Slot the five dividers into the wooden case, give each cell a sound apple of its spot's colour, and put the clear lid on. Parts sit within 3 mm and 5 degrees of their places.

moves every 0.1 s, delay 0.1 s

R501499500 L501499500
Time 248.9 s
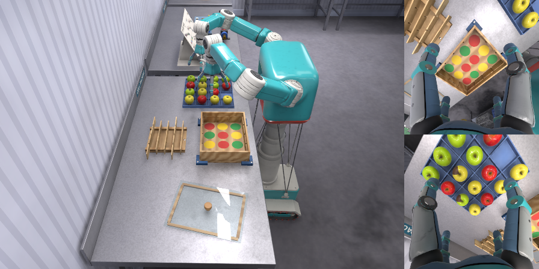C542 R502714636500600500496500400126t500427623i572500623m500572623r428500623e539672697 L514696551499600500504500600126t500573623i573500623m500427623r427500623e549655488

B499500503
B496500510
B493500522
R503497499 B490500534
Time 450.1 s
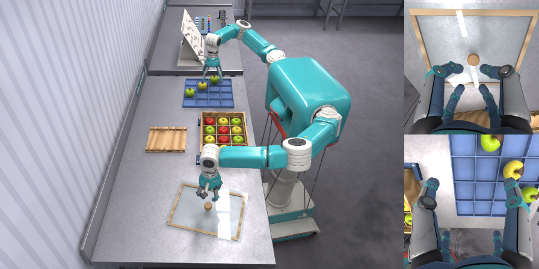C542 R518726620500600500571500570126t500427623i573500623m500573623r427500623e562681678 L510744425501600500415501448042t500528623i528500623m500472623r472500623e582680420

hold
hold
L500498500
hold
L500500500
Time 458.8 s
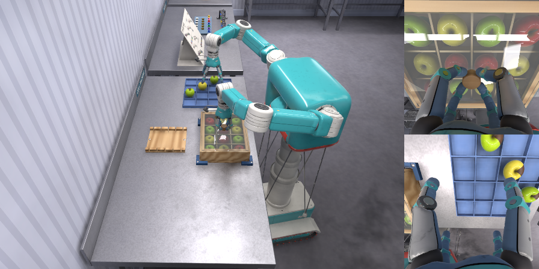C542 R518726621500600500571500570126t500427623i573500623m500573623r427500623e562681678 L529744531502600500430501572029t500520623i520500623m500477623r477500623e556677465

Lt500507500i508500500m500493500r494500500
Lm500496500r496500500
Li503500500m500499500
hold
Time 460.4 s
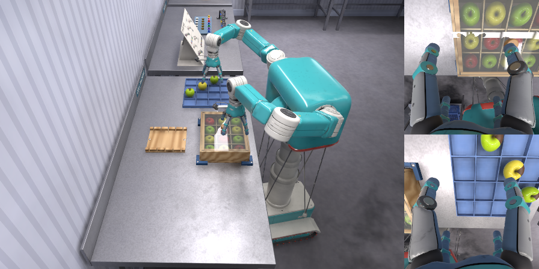C542 R518726620500600500571500570126t500427623i573500623m500573623r427500623e562681678 L540719501501600500430501571126t500574623i573500623m500428623r427500623e574663436

Lt500499500
hold
hold
hold
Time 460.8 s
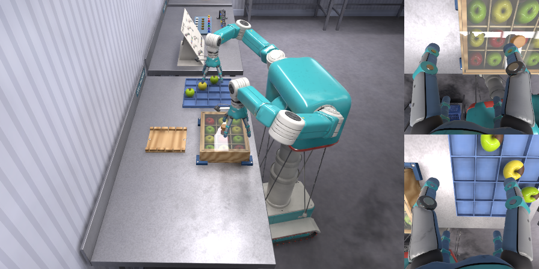C542 R518726621500600500571500570126t500427623i573500623m500573623r427500623e562681678 L541719500501600500430501572126t500572623i573500623m500428623r427500623e574663435

hold
hold
hold
hold
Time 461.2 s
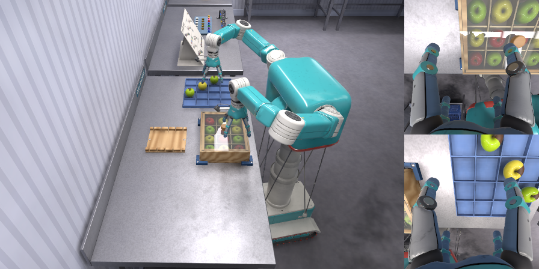C542 R518726621500600500571500570126t500427623i573500623m500573623r427500623e562681678 L541719500501600500430501571126t500573623i573500623m500428623r427500623e574663435

hold
hold
hold
hold
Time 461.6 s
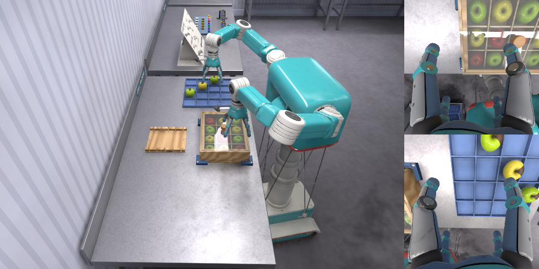C542 R518726621500600500571500570126t500427623i573500623m500573623r427500623e562681678 L541719500501600500430501571126t500573623i573500623m500428623r427500623e574663435

done
